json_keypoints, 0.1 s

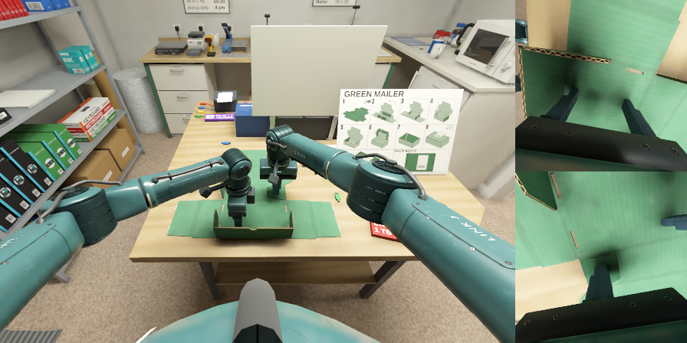R 599 -62 21, 0 0 -100, 1 100 0, 0. L 500 53 15, 0 0 -100, 100 0 0, 79. Base. Head 0 43. Camera 110 0 561, 73 0 -68, 0 -100 0
{"right": {"points": [599.6, -62.1, 141.2, 599.0, -72.4, 21.2, 599.3, -52.4, 21.2]}, "left": {"points": [500.3, 52.4, 134.8, 549.8, 52.9, 14.8, 450.8, 53.0, 14.8]}, "base": [0.0, 0.0, 0.000], "head": [0.000, 0.749]}

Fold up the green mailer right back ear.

{"right": {"points": [600.9, -62.2, 138.0, 600.0, -72.4, 18.1, 600.3, -52.4, 18.0]}, "left": {"points": [499.9, 52.5, 122.8, 549.1, 53.1, 2.5, 449.5, 53.3, 3.0]}, "base": [0.0, 0.1, 0.000]}
